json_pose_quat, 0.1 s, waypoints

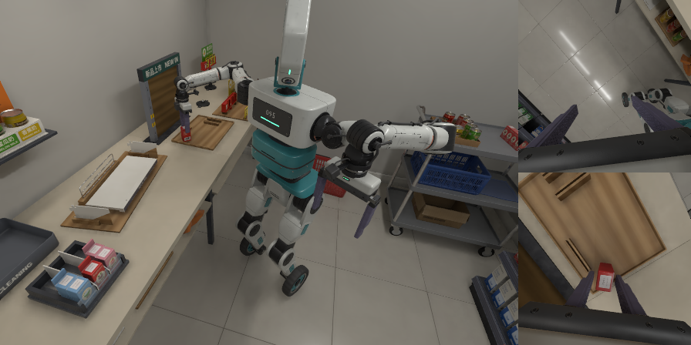R 172 -611 82, 0 0 -100, 18 98 0, 50. L 326 441 308, 0 0 -100, 0 -100 0, 128. Base. Camera 876 645 851, -58 -54 -60, -72 69 7
{"right": {"position": [0.172, -0.611, 0.082], "rotation": [0.001, 0.093, 0.996, 0.001], "gripper": 0.050}, "left": {"position": [0.326, 0.441, 0.308], "rotation": [0.000, -1.000, 0.000, 0.000], "gripper": 0.128}, "base": [0.000, 0.000, 0.000]}

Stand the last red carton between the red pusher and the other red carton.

{"right": {"rotation": [-0.002, 0.089, 0.996, 0.000], "gripper": 0.045}}
